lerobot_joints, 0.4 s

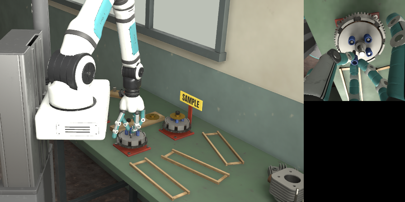R joints -61 36 127 0 16 89, 247 345 104, 0 0 -100, 88 -47 0, 11, tips 0 -13 146, 89 -28 145, 8 11 146, -8 10 147, -89 -29 145. Torso joints 785. Base. Camera 229 -1237 904, 6 92 -39, 100 -5 4
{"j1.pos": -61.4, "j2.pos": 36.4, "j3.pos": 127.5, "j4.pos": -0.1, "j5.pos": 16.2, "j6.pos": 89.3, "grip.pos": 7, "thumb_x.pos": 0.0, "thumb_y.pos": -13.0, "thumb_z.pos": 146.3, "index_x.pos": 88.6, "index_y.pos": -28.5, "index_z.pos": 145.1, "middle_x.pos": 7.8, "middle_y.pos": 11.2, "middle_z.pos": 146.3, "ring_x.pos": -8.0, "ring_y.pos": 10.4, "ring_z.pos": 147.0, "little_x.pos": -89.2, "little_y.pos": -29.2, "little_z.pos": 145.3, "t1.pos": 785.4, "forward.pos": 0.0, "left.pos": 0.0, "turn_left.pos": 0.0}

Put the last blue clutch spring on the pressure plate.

{"j1.pos": -61.5, "j2.pos": 37.3, "j3.pos": 127.1, "j4.pos": -0.1, "j5.pos": 15.6, "j6.pos": 89.4, "grip.pos": 0, "thumb_x.pos": 0.0, "thumb_y.pos": -6.6, "thumb_z.pos": 142.7, "index_x.pos": 88.7, "index_y.pos": -28.6, "index_z.pos": 145.0, "middle_x.pos": 4.6, "middle_y.pos": 6.8, "middle_z.pos": 143.5, "ring_x.pos": -4.8, "ring_y.pos": 5.5, "ring_z.pos": 144.3, "little_x.pos": -89.0, "little_y.pos": -29.3, "little_z.pos": 145.4, "t1.pos": 785.4, "forward.pos": -0.2, "left.pos": 0.0, "turn_left.pos": 0.0}
